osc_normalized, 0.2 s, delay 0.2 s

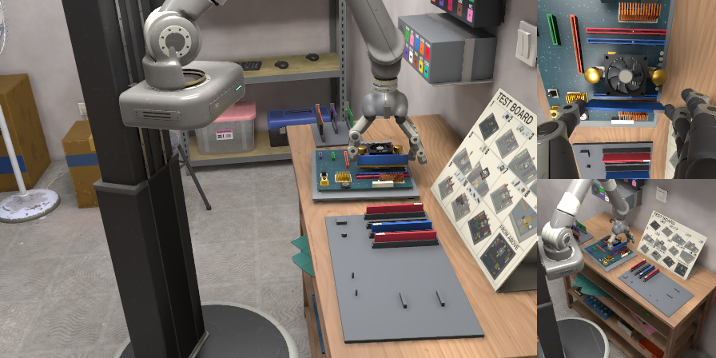R 498 235 91, 0 0 -100, 97 26 0, 126, tips 0 -77 177, 30 95 176, 0 72 179, -30 95 176. Base. Camera 713 -1104 717, -33 83 -46, 94 34 -7

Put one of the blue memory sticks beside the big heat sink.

[-0.001, -0.001, -0.003, 0.000, 0.000, 0.000, -0.46, 0.000, 0.000, 0.000, 0.000, 0.000, 0.000, 0.000, 0.000, 0.000, 0.000, 0.000, 0.000, 0.000, 0.000, 0.000]
